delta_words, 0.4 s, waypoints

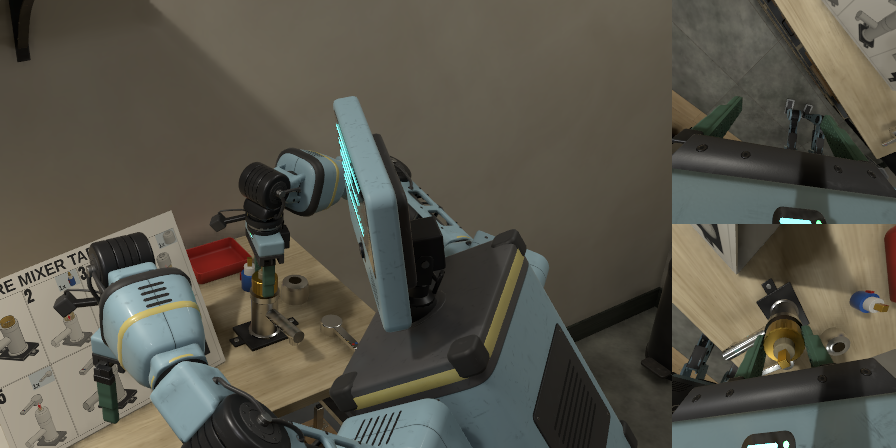R -91 1035 1484, 0 100 0, -30 0 95, 49. L -246 900 1022, 0 100 0, 33 0 94, 110. Base. Camera 1157, 2 52 85, 100 -4 0

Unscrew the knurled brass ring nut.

R left 1 near 1 cw 4 close 10 L right 0 B499500500
